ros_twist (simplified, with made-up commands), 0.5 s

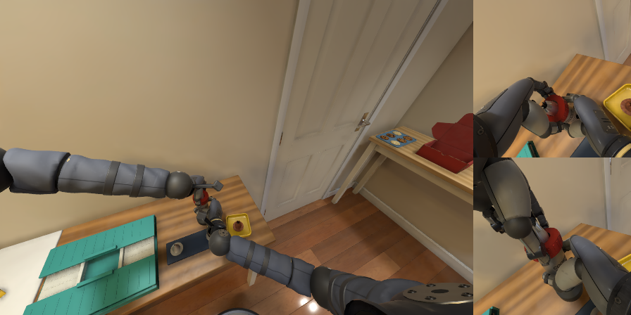R 533 55 971, 57 66 -49, 77 -64 3, 24, tips 16 26 123, 24 63 124, 7 68 125, -10 44 56, -22 41 51. L 522 41 1045, -1 1 -100, -98 20 1, 51, tips 14 -13 124, 24 -80 125, 7 -79 125, -10 -41 57, -22 -41 51. Base. Camera 133 -18 1564, 74 -16 -65, -21 -98 0

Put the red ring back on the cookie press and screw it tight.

right_twist: {linear: {x: 0.000, y: 0.000, z: 0.000}, angular: {x: 0.00, y: 0.00, z: 0.00}}
right_gripper: {position: 0.009}
right_thumb: {thumb_x: 0.004, thumb_y: 0.018, thumb_z: -0.013}
right_index: {index_x: 0.000, index_y: -0.010, index_z: -0.004}
right_middle: {middle_x: -0.001, middle_y: -0.011, middle_z: -0.006}
right_ring: {ring_x: 0.000, ring_y: 0.000, ring_z: 0.000}
right_little: {little_x: 0.000, little_y: 0.000, little_z: 0.000}
left_twist: {linear: {x: -0.003, y: -0.001, z: -0.002}, angular: {x: -0.01, y: 0.00, z: -1.24}}
left_gripper: {position: 0.037}
left_thumb: {thumb_x: 0.000, thumb_y: 0.000, thumb_z: 0.000}
left_index: {index_x: 0.000, index_y: 0.000, index_z: 0.000}
left_middle: {middle_x: 0.000, middle_y: 0.000, middle_z: 0.000}
left_ring: {ring_x: 0.000, ring_y: -0.003, ring_z: -0.001}
left_little: {little_x: 0.000, little_y: 0.000, little_z: 0.000}
cmd_vel: {linear: {x: 0.000, y: 0.000}, angular: {z: 0.000}}
